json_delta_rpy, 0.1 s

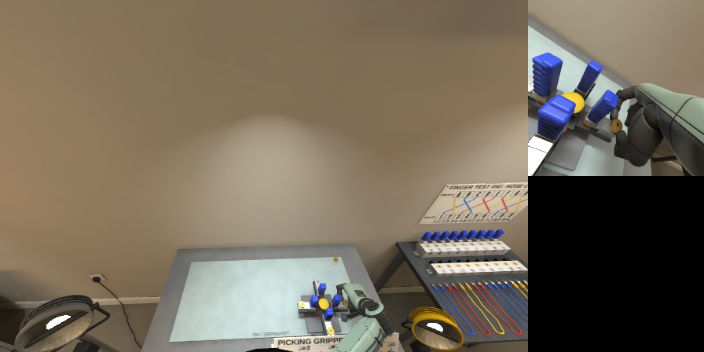R 482 -335 111, 0 0 -100, 100 -2 0, 1, tips 9 41 129, 36 70 130, 8 54 89, -13 48 80. Base. Camera 117 6 1071, 80 5 -60, 7 -100 0

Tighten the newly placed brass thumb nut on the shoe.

{"arm": {"grip": 0.00, "thumb": {"thumb_x": 1.4, "thumb_y": -0.7, "thumb_z": -0.1}}}
